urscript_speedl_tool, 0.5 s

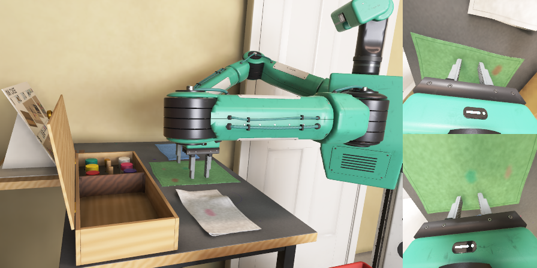R -42 330 1137, 0 100 -1, -94 0 -35, 39. L 13 330 975, 0 100 0, -93 0 -36, 40. Base. Camera 351, 1 20 98, 100 -6 0

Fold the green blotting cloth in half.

speedl(in_tool([0.000, 0.001, 0.007, 0.00, 0.00, 0.00]), a=5) # right
rq_move(165) # right
speedl(in_tool([0.000, 0.000, 0.008, 0.00, 0.00, 0.00]), a=5) # left
rq_move(162) # left
set_base([0.000, 0.000, 0.000])
